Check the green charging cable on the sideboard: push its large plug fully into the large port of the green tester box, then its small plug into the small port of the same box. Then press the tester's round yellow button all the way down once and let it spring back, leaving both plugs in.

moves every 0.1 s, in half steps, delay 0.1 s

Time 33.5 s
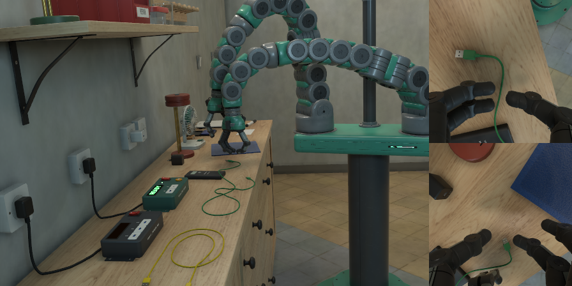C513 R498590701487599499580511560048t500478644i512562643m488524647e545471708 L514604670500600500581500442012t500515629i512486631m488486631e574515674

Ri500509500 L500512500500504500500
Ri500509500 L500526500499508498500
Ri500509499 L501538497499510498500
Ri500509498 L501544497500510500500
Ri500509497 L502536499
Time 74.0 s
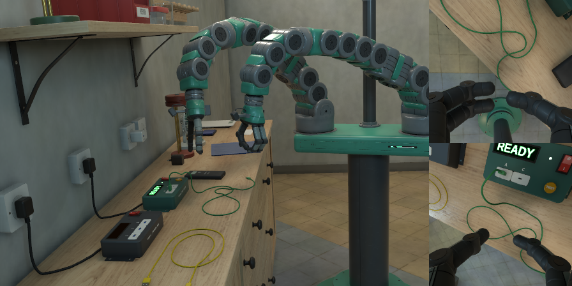C513 R484577592501595468487532594067t500476646i512596634m488524647e525492658 L522587603486599499446493584013t500515629i512486630m488486630e588508633

R524480540485552467500 L491530492495504497500
R520478540485554469500 L492532496
R517478538486554471500 L495534497497502499500
R515474537486554471500e524470547 L495534497499502496500
R514476540488556470500 L495532497
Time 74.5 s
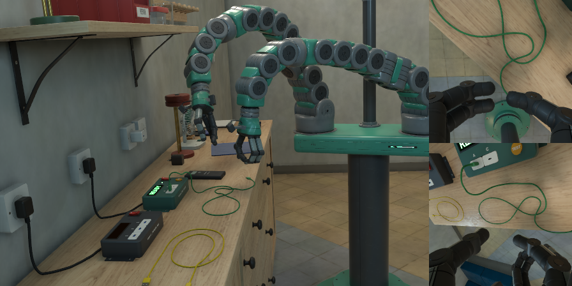C513 R491571602506587450542543580067t500476646i512596634m488524647e529481673 L520596601488599495449498586013t500515629i512486630m488486630e584515633

R508476537488552472500 L496530499501500497500
R507478532490548476500 L497526499
R506486525494538481500 L497522499
R504486518495528487500 L499516498499500498500
R501492510497516492500 L500510500
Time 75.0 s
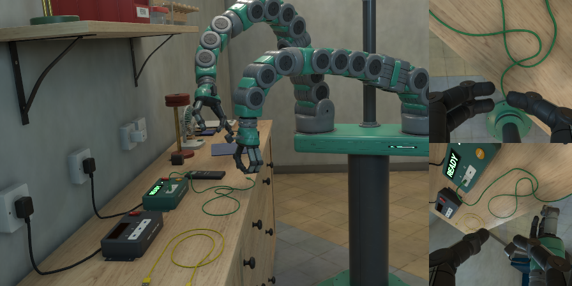C513 R493566611500580440581536547067t500476646i512596634m488524647e536475684 L519603601490599495449499586013t500515629i512486630m488486630e581522632

R501500504499506496500
hold
hold
L496514501501506497500
L494528500503512495500
